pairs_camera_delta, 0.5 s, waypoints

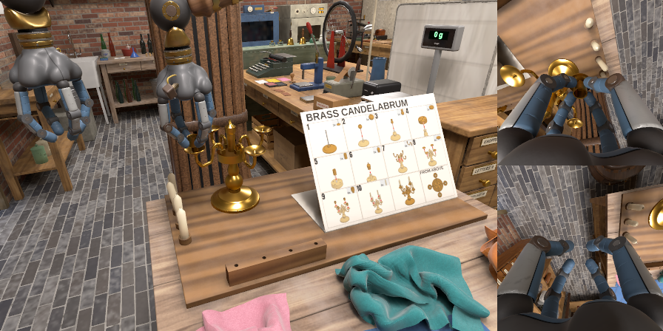R -421 -80 727, 4 90 44, 81 23 -54, 40, tips 0 -30 179, 30 0 179, 0 30 179, -30 0 179. L -137 -68 781, 8 88 46, -74 36 -56, 26, tips 0 23 179, 23 0 179, 0 -23 179, -23 0 179. Base. Camera 515, -4 -90 -44

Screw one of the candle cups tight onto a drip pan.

R: position x=+0 y=+0 z=+0 grip=+1 index index_x=+0 index_y=+0 index_z=+0 middle middle_x=+0 middle_y=+0 middle_z=+0 ring ring_x=+0 ring_y=+0 ring_z=+0 | L: position x=+0 y=-1 z=-1 rotation rx=-3.9 ry=-43.4 rz=-22.4 grip=+6 thumb thumb_x=+0 thumb_y=+3 thumb_z=+0 index index_x=+3 index_y=+0 index_z=+0 middle middle_x=+0 middle_y=-3 middle_z=+0 ring ring_x=-3 ring_y=+0 ring_z=+0 | base forward=+0 left=+0 turn_left=+0.0
